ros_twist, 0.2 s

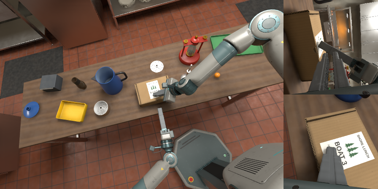R 607 134 97, 41 43 -80, 73 -68 1, 0. L 501 172 131, 92 -38 -7, 6 -2 100, 10. Base. Camera 374 276 911, 33 -8 -94, -52 -85 -11

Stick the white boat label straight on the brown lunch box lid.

right_twist: {linear: {x: 0.001, y: 0.001, z: 0.069}, angular: {x: 0.00, y: 0.00, z: 0.00}}
right_gripper: {position: 0.000}
left_twist: {linear: {x: 0.000, y: 0.000, z: 0.000}, angular: {x: 0.00, y: 0.00, z: 0.00}}
left_gripper: {position: 0.010}
cmd_vel: {linear: {x: 0.000, y: 0.000}, angular: {z: 0.00}}
